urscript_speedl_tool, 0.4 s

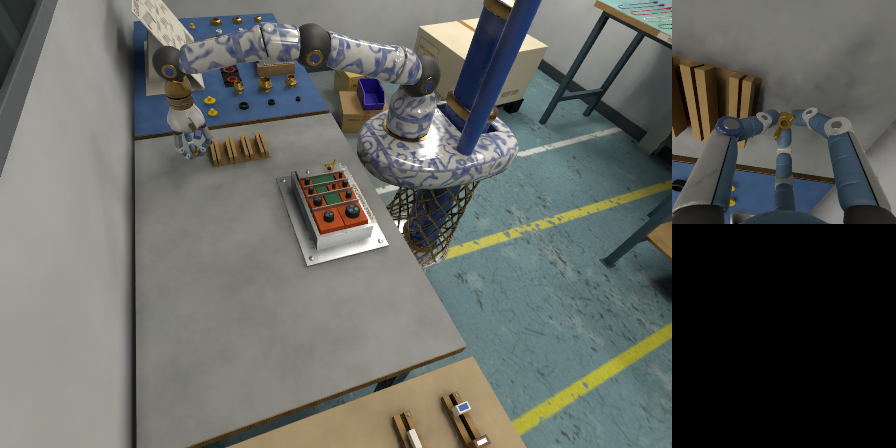R -351 669 804, -1 100 0, -100 -1 -7, 12, tips 0 -14 146, 13 8 146, -10 6 145. Base. Camera 705, 5 77 64, 100 -7 0

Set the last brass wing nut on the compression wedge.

speedl(in_tool([0.029, -0.074, -0.174, 0.00, -0.01, -0.03]), a=5)
rq_move(255)
set_thumb([0.000, 0.000, 0.000])
set_index([0.000, 0.000, 0.000])
set_middle([0.000, 0.000, 0.000])
set_base([0.000, 0.000, 0.000])
